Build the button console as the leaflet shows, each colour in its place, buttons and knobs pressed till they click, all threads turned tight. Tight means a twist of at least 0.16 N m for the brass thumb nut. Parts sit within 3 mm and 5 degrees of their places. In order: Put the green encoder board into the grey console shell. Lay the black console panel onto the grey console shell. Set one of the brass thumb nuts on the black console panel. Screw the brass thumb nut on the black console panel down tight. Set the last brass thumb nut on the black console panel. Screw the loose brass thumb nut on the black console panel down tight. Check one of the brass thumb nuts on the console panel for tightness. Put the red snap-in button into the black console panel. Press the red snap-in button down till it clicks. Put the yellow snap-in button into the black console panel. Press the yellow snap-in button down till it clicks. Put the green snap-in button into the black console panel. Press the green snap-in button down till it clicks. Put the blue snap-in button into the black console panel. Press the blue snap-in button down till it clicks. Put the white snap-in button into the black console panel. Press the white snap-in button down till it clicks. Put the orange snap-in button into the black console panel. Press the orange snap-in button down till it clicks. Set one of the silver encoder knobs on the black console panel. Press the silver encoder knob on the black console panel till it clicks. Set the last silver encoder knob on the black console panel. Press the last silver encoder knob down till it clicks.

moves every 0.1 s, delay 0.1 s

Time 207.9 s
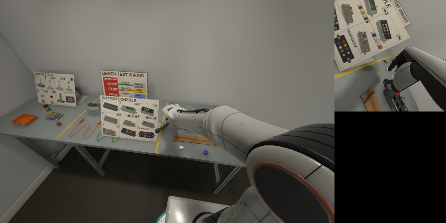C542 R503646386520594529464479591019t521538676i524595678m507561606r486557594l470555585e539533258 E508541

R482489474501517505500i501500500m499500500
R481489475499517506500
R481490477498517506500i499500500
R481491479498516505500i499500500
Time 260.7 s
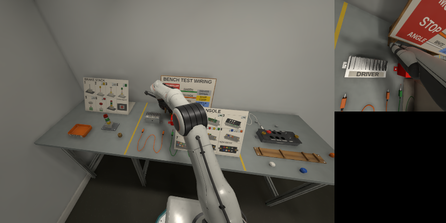C542 R486668413486590458554542573043t579647605i538704637m506720643r475706638l443675620e517571319 E508541

R499494499496500503500
R499494499496500502500
R500495498495500502500m500499500
R500494498495500503500
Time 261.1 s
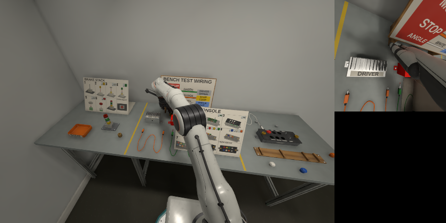C542 R485666413483587453553548570043t579647605i538704637m507719644r475706638l443675620e517574321 E508541

R501494498496499503500m500498501
R501494498496499503500m500498502
R501495497496499503500
R501495497496498503500m500498502
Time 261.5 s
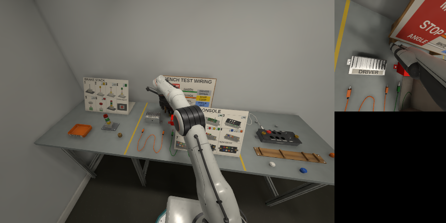C542 R485663413481583448551554567042t579647605i538704637m507717645r475706638l443675620e518577323 E508541

R501494497496497503500m500498502
R501495497496497503500m500500501
R501495496496497502500
R502495496496497502500
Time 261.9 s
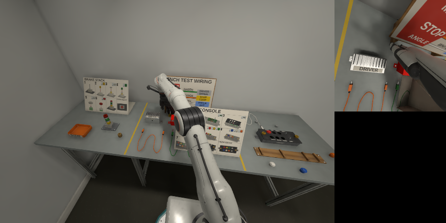C542 R485661412480579443546559566042t579647605i538704637m506717645r475706638l443675620e518580325 E508541

R502495496496497502500
R503496496496496502500
R502496495497496502500
R502496495497496502500m500500499
